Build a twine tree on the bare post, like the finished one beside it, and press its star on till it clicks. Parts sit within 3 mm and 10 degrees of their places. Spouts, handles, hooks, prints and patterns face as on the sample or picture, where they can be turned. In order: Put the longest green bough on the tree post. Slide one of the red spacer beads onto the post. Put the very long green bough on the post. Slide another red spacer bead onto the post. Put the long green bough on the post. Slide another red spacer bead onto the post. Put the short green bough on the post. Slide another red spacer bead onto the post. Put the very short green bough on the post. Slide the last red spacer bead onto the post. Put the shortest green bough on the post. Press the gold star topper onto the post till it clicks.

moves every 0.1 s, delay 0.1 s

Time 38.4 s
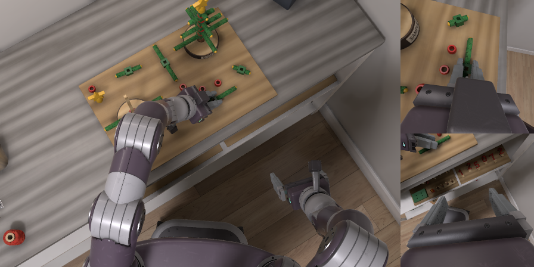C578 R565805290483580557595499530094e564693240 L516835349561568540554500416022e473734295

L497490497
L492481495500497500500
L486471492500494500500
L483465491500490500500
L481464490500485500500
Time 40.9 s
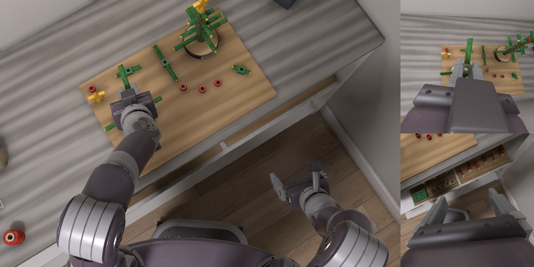C578 R565805290483580557595499530094e564693240 L458774334474568568593500537022e463685249

L485499498500498500500
hold
hold
hold
L499499500
L499499500
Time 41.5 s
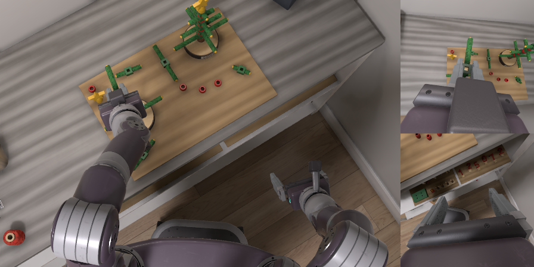C578 R565805290483580557595499530094e564693240 L453774334471568567592500539022e461684248

L501501500500497500500
L503503501500494500500
L505505503500490500500
L507508503500488500500
L506510502500491500500
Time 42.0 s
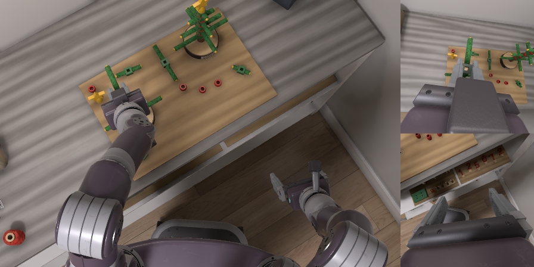C578 R565805290483580557595499530094e564693240 L454775334466569564588500547022e463685251

L503511500501496500500
L500510499
L499510499
L499517499
L499527498499500500500
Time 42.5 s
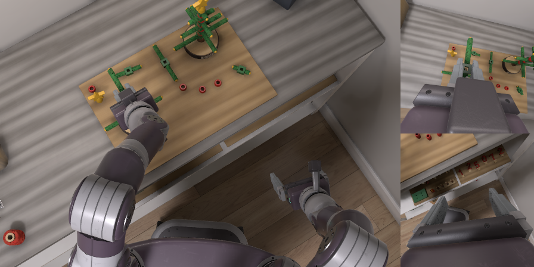C578 R565805290483580557595499530094e564693240 L455780335461568562584499554022e466688257

L499534500
L500539499
L500541498
L500541498
L500538499
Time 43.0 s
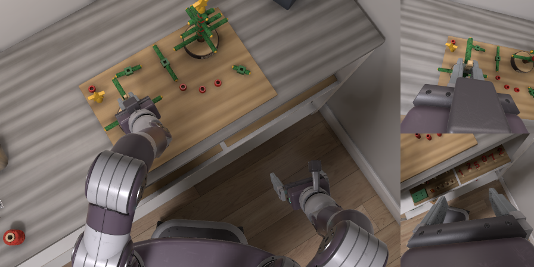C578 R565805290483580557595499530094e564693240 L455799335460568561584500554022e470698269

L499534499
L499524498
L500514498
L500506498
hold
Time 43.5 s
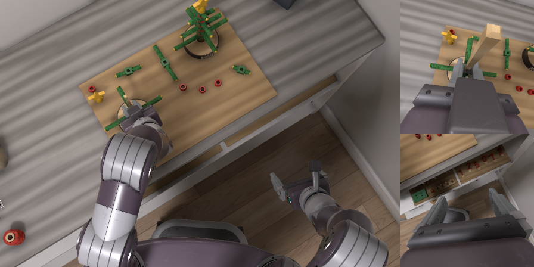C578 R565805290483580557595499530094e564693240 L455815335461568561584500554022e473710279

L499500499
hold
L499500499500500500517
hold
hold
